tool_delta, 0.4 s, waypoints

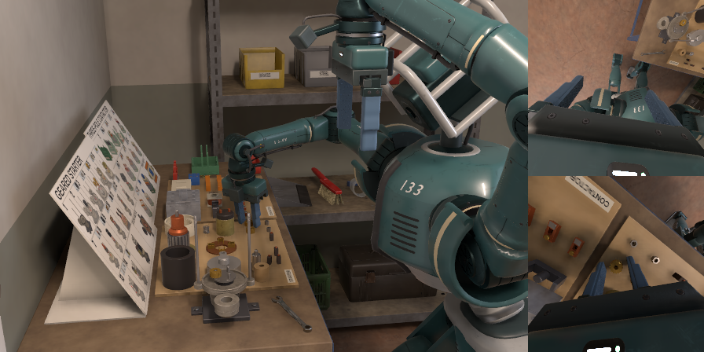R -45 603 1449, 10 98 14, 82 0 -57, 38. L 127 208 825, 0 100 0, -14 0 99, 110. Base. Camera 625, 0 32 95, 100 1 0

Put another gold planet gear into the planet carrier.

R500500500500500500474 L500500500 B500500500
